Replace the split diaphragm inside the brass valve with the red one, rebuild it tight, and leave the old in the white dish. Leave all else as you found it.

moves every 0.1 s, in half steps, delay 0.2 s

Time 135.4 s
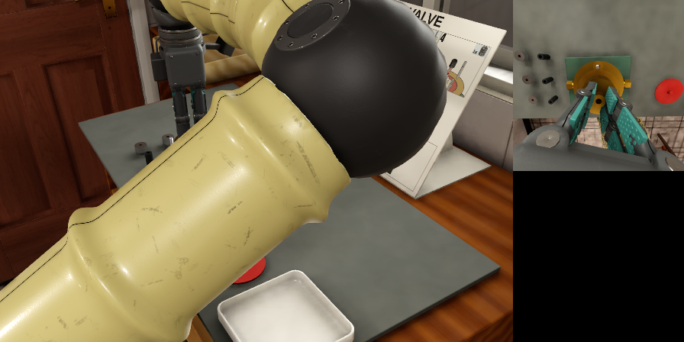C532 R471597437500600500520500402018e514534326

R527448515
R555470530
R580494545e505520524
R590510551e509530531
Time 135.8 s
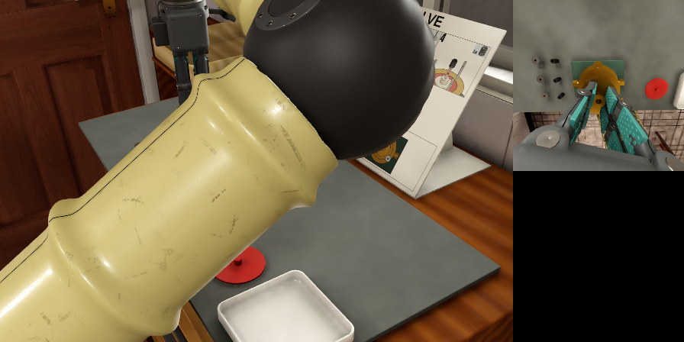C532 R475585440500600500520500402018e512530325

R590526551e507532531
R582536545e507534531
R562546534
R542552523
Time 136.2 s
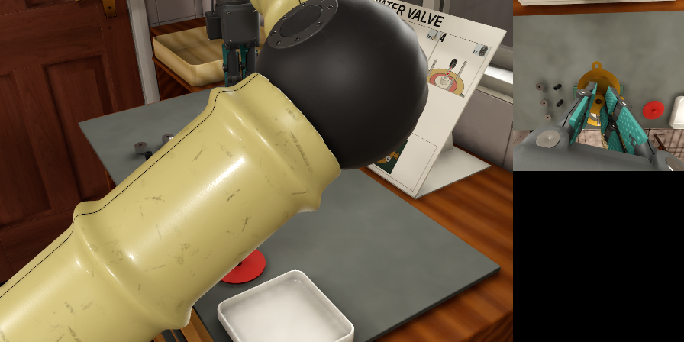C532 R494588450499600500520500402018e513535331

R520554511
R503552503
R498552499e513524502
R498550501
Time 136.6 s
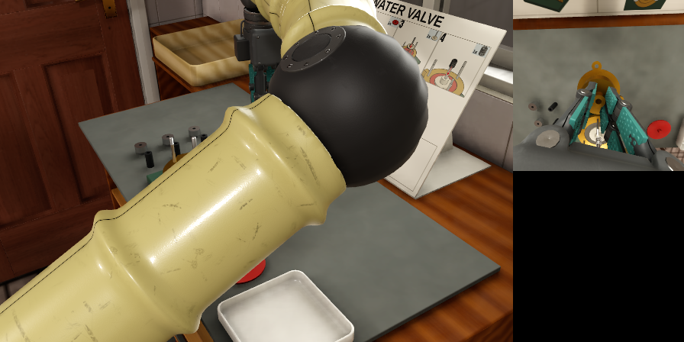C532 R502600454500600500520500402018e515541335

R498544501
R498534499
R498520499
R500512500
